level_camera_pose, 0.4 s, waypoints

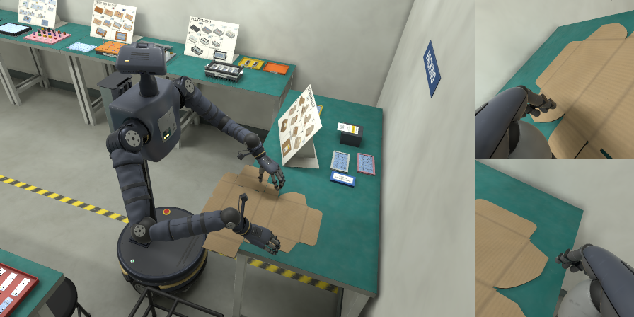R 150 1091 796, 15 95 27, 95 -6 -31, 96, tips 16 -13 123, 21 106 124, 4 107 125, -12 107 122, -29 104 102. L 202 1108 1134, 14 98 -12, -73 19 66, 90, tips 15 6 125, 21 -98 127, 4 -101 125, -12 -101 122, -28 -102 103. Base. Camera 1956, 3 65 76, 100 -5 0
R537773449515595527595494469096t500500500i500500500m500500500r500500500l500500500 L550777534514598488427519566090t500500500i500500500m500500500r500500500l500500500 B500500500

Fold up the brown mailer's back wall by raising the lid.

R538770449507589545588515455096m500499500 L542778529511599490427515567083i500499499m500502500r499502500l500503502
